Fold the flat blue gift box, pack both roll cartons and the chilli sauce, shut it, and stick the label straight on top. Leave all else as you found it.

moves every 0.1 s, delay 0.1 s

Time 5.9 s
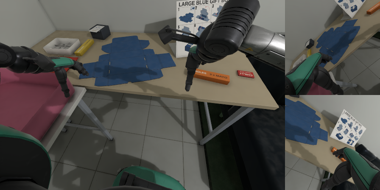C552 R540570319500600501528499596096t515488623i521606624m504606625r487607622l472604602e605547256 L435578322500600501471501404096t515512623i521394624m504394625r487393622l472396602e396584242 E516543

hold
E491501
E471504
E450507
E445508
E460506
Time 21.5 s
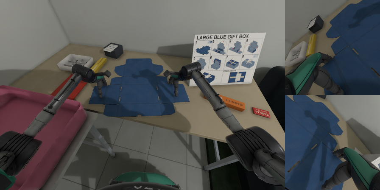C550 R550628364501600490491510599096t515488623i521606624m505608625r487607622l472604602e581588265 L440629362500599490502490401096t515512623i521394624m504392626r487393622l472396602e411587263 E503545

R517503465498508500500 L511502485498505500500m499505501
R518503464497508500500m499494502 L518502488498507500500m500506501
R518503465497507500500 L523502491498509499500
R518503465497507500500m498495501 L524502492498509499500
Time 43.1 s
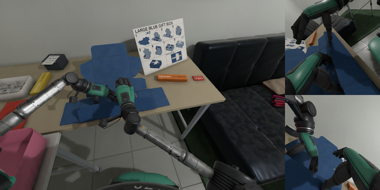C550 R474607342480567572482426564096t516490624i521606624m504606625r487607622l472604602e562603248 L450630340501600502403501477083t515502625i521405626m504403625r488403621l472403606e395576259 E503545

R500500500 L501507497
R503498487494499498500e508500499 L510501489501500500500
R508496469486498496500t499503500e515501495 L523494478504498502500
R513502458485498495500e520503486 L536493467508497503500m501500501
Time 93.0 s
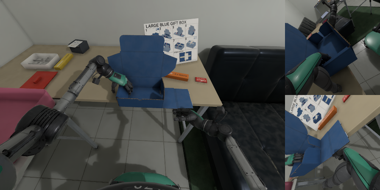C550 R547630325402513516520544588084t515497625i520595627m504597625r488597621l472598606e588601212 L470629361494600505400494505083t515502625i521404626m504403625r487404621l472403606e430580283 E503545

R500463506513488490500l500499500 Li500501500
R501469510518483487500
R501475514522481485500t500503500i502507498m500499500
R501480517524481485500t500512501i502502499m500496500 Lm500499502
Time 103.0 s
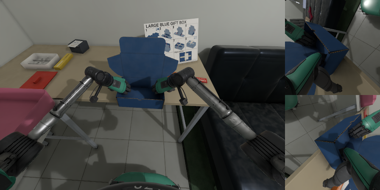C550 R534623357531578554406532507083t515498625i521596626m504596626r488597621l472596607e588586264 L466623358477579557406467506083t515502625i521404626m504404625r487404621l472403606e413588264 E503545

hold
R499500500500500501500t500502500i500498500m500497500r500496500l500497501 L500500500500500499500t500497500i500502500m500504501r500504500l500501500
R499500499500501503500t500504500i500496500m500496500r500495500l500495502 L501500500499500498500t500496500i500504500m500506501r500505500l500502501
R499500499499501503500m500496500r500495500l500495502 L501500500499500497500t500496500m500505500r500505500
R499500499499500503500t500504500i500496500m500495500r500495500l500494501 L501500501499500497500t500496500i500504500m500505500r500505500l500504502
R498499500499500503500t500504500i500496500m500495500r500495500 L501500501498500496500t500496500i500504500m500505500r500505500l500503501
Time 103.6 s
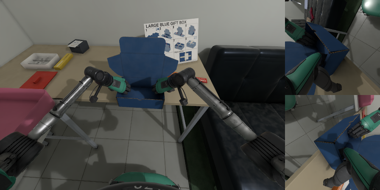C550 R534623357529580553405530507076t515501625i521592626m504592626r488592621l473590609e588586263 L467623358479580557405470507074t515498625i521408626m504410625r487409621l472404607e413588264 E503545

R499500500499500503500i500496500m500495500r500495500 Lt500496500i500504500m500505500r500505500l500504502
R499500500499500503500t500504500i500496500m500495500r500495500l499497500 L501500500499500497500t500496500i500504500m500505500r500505500l500505501
R499500499499500504500t500504500i500496500m500495500r500495500l499496500 L502500500499500497500t500496500i500504500m500505500r500505500l500505501
R499500499499501504500i500496500m500495500r500495500 L502500500499500497500t500496500i500504500m500505500r500505500l500506500
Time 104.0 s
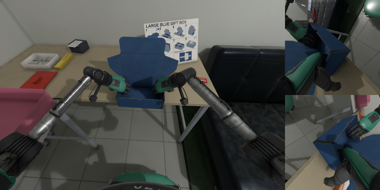C550 R533623357525582552403525507066t515506625i521587626m504586626r488585621l473584610e588587263 L467624358483582555403475507064t515494625i521413626m504416626r487415621l473411609e414588264 E503545

R499500499499501503500t500504500i500496500m500495500r500495500l500496500 L501500501499500497500t500496500i500504500m500505500r500505500l500505500
R498500500499500503500t500504500i500496500m500495500r500495500l500496500 L501500501498500497500t500496500i500504500m500505500r500505500l500504500
R498500500499500503500t500504500i500496500m500494500r500495500l500496500 L501500500498500497500t500496500i500504500m500505500r500505500l500505500
R499500500499500503500t500504500i500495500m499494500r500495500l500496500 L501500500499500496500t500496500i500505500m500505500r500505500l500505500
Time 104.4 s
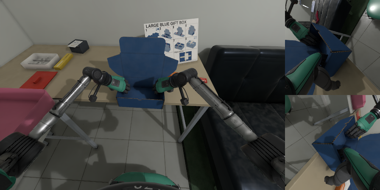C550 R533623357521584551402521507056t515510625i521582626m505580626r488579621l472579610e588587262 L468624359486584553403479508054t515489625i521418626m504422626r487421621l473417609e414588265 E503545

R499500499499501503500t500504500i500495500m499494500r500495500l500496500 L501500500499500496500t500496500i500505500m500506500r500505500l500505500
R499500499500501503500t500504500i500495500m500494500r500495500l500496500 L501500500499500497500t500496500i500505500m500506500r500505500l499505500
R499500499500500504500t500505500i500494500m500494500r500495500l500496500 L501500501499500497500t500495500i500505500m500506500r500505500l499505500
R499500499499500504500t500505500i501495500m500494500r500495500l500496500 L501500501499500497500t500495500i500506500m500506500r500505500l500505500
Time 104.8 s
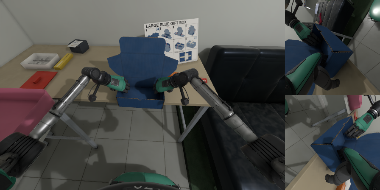C550 R532623357518585550402516508045t515515625i520576626m504572626r488573621l472574609e588587261 L468624359490585552402484508043t515484625i521423626m504429626r487427621l473424609e414589264 E503545

R499500500499500503500t500505500i501494500m500494500r500495500l500495500 L502500500498500497500t500495500i500506500m500506500r500505500l500505500
R499500500499500503500t500505500i500494500m500494500r500495500l500495500 L502500500499500497500t500495500i500506500m500506500r500505500l500505500
R499500499499500503500t500505500i500494500m500494500r500495500l500495500 L501500501499499497500t500495500i500506500m500506500r500505500l500505500
R498499499499501503500t500506500i500494500m500494500r500495500l500494500 L501500501499499497500t500495500i500506500m500506500r500505500l500505500
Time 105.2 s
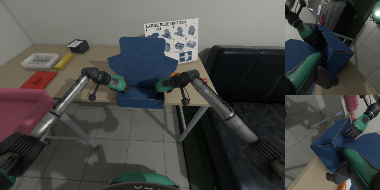C550 R531623356513586549401511507032t515520625i521569626m504565626r488567621l472568610e588588261 L469624359494586550401489508030t515479625i521431626m504436626r487433621l472430609e415589264 E503545

R498500500499501503500t500506500i500494500m500494500r500495500l500494500 L501500500499500497500t500495500i500506500m500503500r500505500l500505500
R499500500499500503500t500506500i500494500m500499499r500495500l500494500 L501500500499500497500t500494500i500506500m500500499r500505500l500505500
R499500499499500503500t500506500i500494500r500495500l500494500 L501500500498500497500t500494500i500506500r500505500l500505500
R499500499499500503500t500506500i500494500r500495500l500494500 L501500501498500497500t500494500i500506500r500505500l500505500
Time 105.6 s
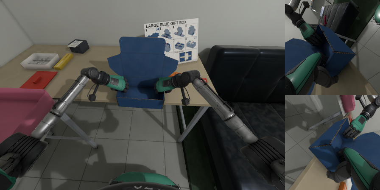C550 R531623356510588547401507508020t515527625i521562626m504561626r488561621l472561610e588588261 L470624359498587549401493508019t515472625i521438626m504439625r487439622l472436609e416589265 E503545

R499500499499500503500t500506500i500493500r500495500l500494500 L501500501499500497500t500494500i500507500r500505500l500505500
R500500500500500502500t500506499i500499499r500495500l500494500 Lt500494499i500502499r500503500l500505500
Rt500506500r500499500 Lt500494499r500499500l500505500
Rt500506500r500501500l500499499 Lt500495500l500505500
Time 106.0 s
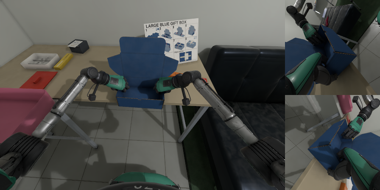C550 R530623356507588547400504508011t515534624i521558626m504562625r488556622l472555610e588588260 L470624359501588547400497508011t515466624i521442626m504438625r487443622l472442609e416589265 E503545

Rt500501500i500498500r500499500l501502499 Lt499500500i500502500r500502499l500501500
Rt501510496i499493498m500497499r500498499 Lt501491497i500508498m500502499
R500500500t502520491i499487496m500494498r500497499 Lt502480491i500514495m500505498r501503499
Rt503526488i499485494m501493497r500495498l500499500 Lt503474488i499516493m500507497r501504499l501501499
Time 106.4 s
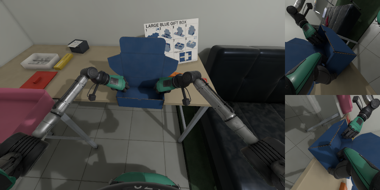C550 R530623356507588547400504508007t515537624i521558625m504561625r487557622l473556609e588588260 L470624359501588547400496508008t515463624i521443626m504439625r487443622l472443609e416589265 E503545

Ll501502499
Ri499484494m500496498r501495498 Li499516494
R499498499l500498500 L500498499r500504498
R497490499 L498489498m501503499
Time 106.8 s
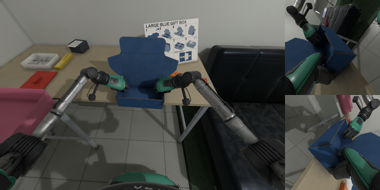C550 R530623356507588547400504508004t516538624i521557625m504558624r487557622l472556609e588588260 L470624359501588547400496508004t516462623i521443625m504442623r488443622l473444609e416589265 E503545

R494480497l501498499 L495479495500499500500i498516493l500501500
R483477493500498500500 L483478488500497500500
R472482487500496500500 L471483479500496500500
R463489484500496500500 L463490474500495500500
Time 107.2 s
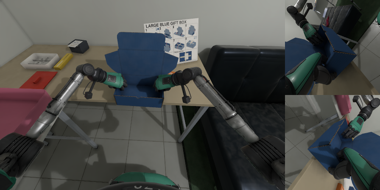C550 R525617354506588547400504505004t516538624i521557625m504557624r488556622l473555609e586588262 L465617356499588548400496506004t516462623i521444625m505442623r487443621l473444609e409588260 E503545

R461494483500496501500 L462495473499495500500
R462498483500496501500 L462499473499495500500
R464499483500495500500 L464500474500495500500
R476499489500497500500 L476500482
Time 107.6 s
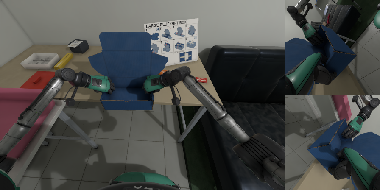C550 R510615347503588547400504499004t515538624i521556625m504557624r488556622l473555609e581589263 L450615345496588547400496499004t516462623i521444625m505442623r487443621l473444609e398585246 E503545

R490499495
L499500500499499500500
hold
hold
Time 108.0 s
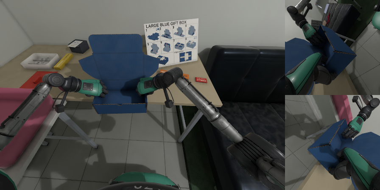C550 R505615345502588547400504497004t515538624i521556625m504557624r488556622l473555609e580590263 L446616342495588547400496497004t516462623i521444625m505442623r487443621l473444609e396585244 E503545

hold
B502501500
B506504500
B511507500
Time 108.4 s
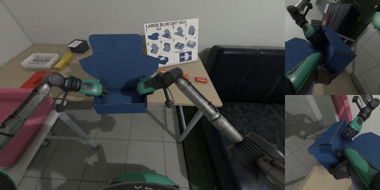C550 R505614345502588547400504497004t516538624i521556625m504557624r488556622l473555609e580590265 L446615342495588547400496497004t516462623i521444625m505442623r487443621l473444609e396585245 E503545

Lr501503499l500502499 B516510500
B521513500
B525516500
B529518500
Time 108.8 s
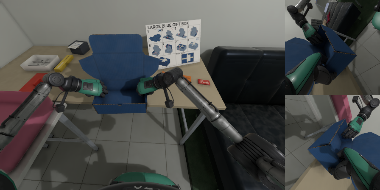C550 R505615345502588547400504497004t515538624i521556625m504557624r488556622l473555609e579590265 L446616342495588547400496497004t516462623i521444625m505442623r488443621l472444609e395585246 E503545

Rt502524489i499484493m501497499l500499500 B533521500
B536523500
B539525500
B541526500
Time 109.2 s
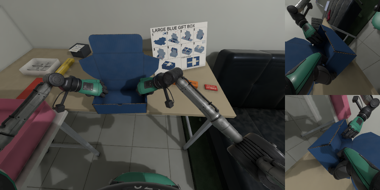C550 R505615345502588547400504497004t515538624i521556625m504557624r488556622l473555609e579590266 L446616342495588547400496497004t516462623i521444625m505442623r488443621l472444609e395585246 E503545

B543527500
B544527501
B545528501
B545528500
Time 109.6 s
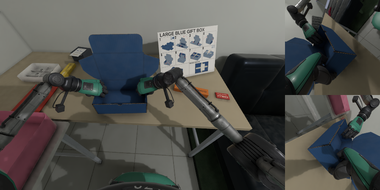C550 R505615345502588547400504497004t515538624i521556625m505557624r488556622l473555609e579590266 L446616342495588547400496497004t516462623i521444625m505442623r488443621l472444609e395585247 E503545

B544528500
B543527500
B541527500
B539525500
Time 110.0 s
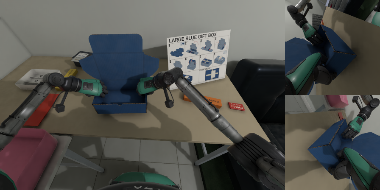C550 R505615345502588547400504497004t515538624i521556625m505557624r488556622l473555609e579590265 L446616342495588547400496497004t516462623i521444625m505442623r488443621l472444609e395584246 E503545

B537523500
B534521500
Rt502523490l501498499 B530519500
Lt503476490m500503499l502502500 B525516500
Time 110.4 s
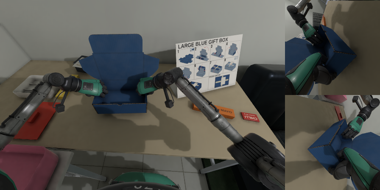C550 R505615345502588547400504497004t515538624i521556625m505557624r488556622l473555609e579590264 L446616342495588547400496497004t516462623i521444625m505442623r488443621l472444609e395584245 E503545

B521513500
B517511500
B512508500
B507505500
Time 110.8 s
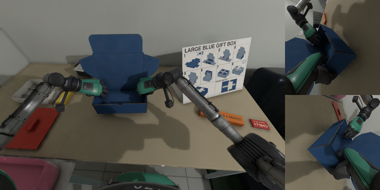C550 R505615345502588547400504497004t515538624i521556625m505557624r488556622l473555609e580590264 L446616342495588547400496497004t516462624i521444625m504442624r488443621l473444609e396584244 E503545

hold
hold
hold
hold
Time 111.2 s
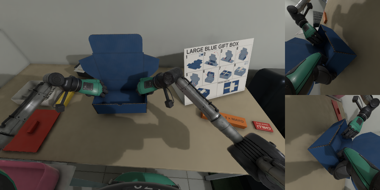C550 R505615345502588547400504497004t515538624i521556625m505557624r488556622l473555609e580590264 L446616342495588547400496497004t516462624i521444625m504442624r488443621l473444609e396585244 E503545

Ll500502499
hold
hold
hold
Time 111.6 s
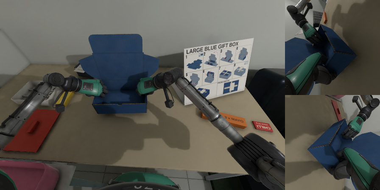C550 R505615345502588547400504497004t515538624i521556625m505557624r488556622l473555609e580590263 L446616342495588547400496497004t516462624i521444625m504442624r488443621l473444609e396585244 E503545

R500512499 L500512499
R500524499 L500524500
R500525499 L500525500
R500516500 L500516500
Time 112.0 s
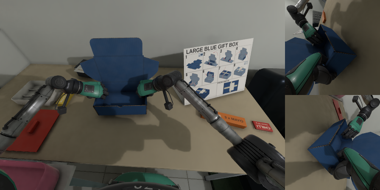C550 R505621345502588547400504497004t515538624i521556625m505557624r488556622l473555609e580591262 L446622342495588547400496497004t516462624i521444625m504442624r488443621l473444609e397586243 E503545

R500507500 L500507499
L500502499
hold
hold
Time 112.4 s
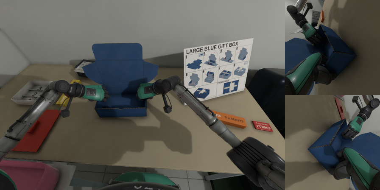C550 R505624345502588547400504497006t515536624i521557625m505557624r488556622l473555609e579592261 L446625342495588547400496497005t516463624i521443626m504442624r488443622l473444609e398587243 E503545

R500501500500500500500t501512496i500492497m500499499r500498499l501500500 L500501500500500500500t502487495i500508497m500502499r500501500l500501500
Rt500501500i500499500m500500501r500500501l501500500 Lt500499500i500500501m500501500r500500501l500499500
Rt500499500i500501500m500501500r500501500l500501500 Lt500501500i500499500m500499500r500499500
Rt500499500i500502500m500502500r500502500l500502500 Lt500501500i500498500m500498500r500498500l500498500
Rt500499500i500502500m500503500r500503499l499503500 Lt500502500i500498499m500497500r500497499l500498500
Rt500498500i500503500m500503500r500503500l500503500 Lt500502500i500497500m500497500r500497500l500497500
Rt500490500i500510500m500509501r500509500l500508500 Lt500510500i500490500m500491501r500491500l500492500
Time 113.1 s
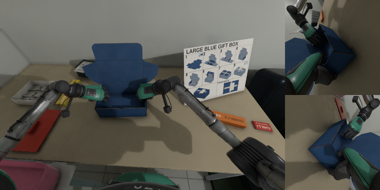C550 R505624345502588547400504497011t515534624i521559626m504560624r488559621l473558609e579592261 L446625342495588547400496497011t515466624i521440625m504440624r488440621l473441609e398587242 E503545

Rt500485500i500515500m500515501r500513500l499513501 Lt500514500i500485500m500485501r500490500l499485500
Rt500482500i500518500m500519501r500517500l500517501 Lt500518500i500483499m500484501r500486500l500482500
Rt500482500i500518500m500520501r500519500l500519501 Lt500518500i500483500m500483501r500484500l499481501
Rt500482500i500517500m500519500r500515501l501519499 Lt500519500i500483500m500481501r500480500l500481499
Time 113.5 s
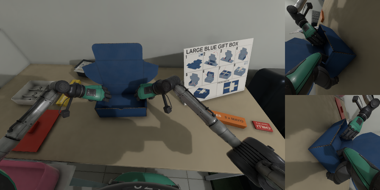C550 R505624345502588547400504497048t515516624i521578626m504580625r488577622l472576610e579592261 L446625342495588547400496497046t515483624i521422625m504422625r488425622l472422610e398587243 E503545

Rt500482500i500517500m500519500r500517500l500518497 Lt500519500i500482500m500479500r500480500l500484498
Rt500487500i500512500m500511500r500514500l500512497 Lm500486500r500485500l501489497
Rm500504500 Lm500494500
Rl500503499 Lm499500500l500497499
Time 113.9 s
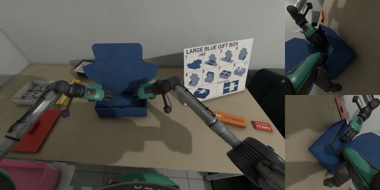C550 R505624345502588547400504497083t515498624i521595626m504597626r488595622l472594607e579592261 L446625342495588547400496497083t515502624i521405625m504403626r488405622l473405607e398587243 E503545

Rl500503499 Lm500501500l500498499
hold
hold
R501496499
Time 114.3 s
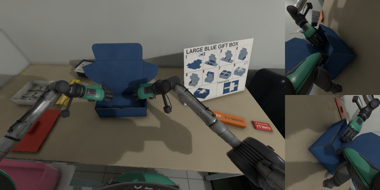C550 R505624345502588547400504497083t515498624i521596626m504596626r488596622l472597606e579592261 L446625342495588547400496497084t515502624i521404625m504404626r488404622l473403606e398587243 E503545

R501491498498500500500
R501483496496501499500 L500499499
R501474495495502499500 L500499498498500500500
R501468493494502498500 L500498495496500500500
